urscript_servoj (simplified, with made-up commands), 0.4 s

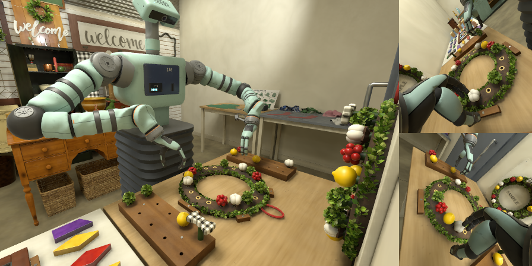R joints 27 60 -55 139 48 -75 64, 314 -135 101, 0 1 -100, 79 62 0, 44, tips 13 11 104, 18 67 105, 3 67 105. L joints 42 63 -56 110 93 -53 -7, 419 173 100, 1 0 -100, -38 92 0, 43, tips 13 -11 104, 18 -67 105, 3 -67 105. Torso joints 329. Base. Camera 824 -509 396, -68 68 -27, 71 71 0
right: servoj([0.4712, 1.0393, -0.9623, 2.4211, 0.8420, -1.3062, 1.1097])
right: rq_move(116)
right: set_thumb([0.013, 0.011, 0.104])
right: set_index([0.018, 0.067, 0.105])
right: set_middle([0.003, 0.067, 0.105])
left: servoj([0.7365, 1.0935, -0.9774, 1.9126, 1.6306, -0.9286, -0.1139])
left: rq_move(117)
left: set_thumb([0.013, -0.011, 0.104])
left: set_index([0.018, -0.067, 0.105])
left: set_middle([0.003, -0.067, 0.105])
set_torso([0.329])
set_base([0.000, 0.000, 0.0000])

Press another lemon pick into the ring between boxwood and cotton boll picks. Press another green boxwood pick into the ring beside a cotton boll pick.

right: servoj([0.3621, 1.3669, -0.8926, 2.3858, 0.8761, -0.8807, 0.8342])
right: set_middle([0.004, 0.067, 0.105])
left: servoj([0.4536, 1.3852, -0.9021, 2.2234, 1.3503, -0.7304, 0.1221])
set_base([0.000, 0.000, 0.0001])
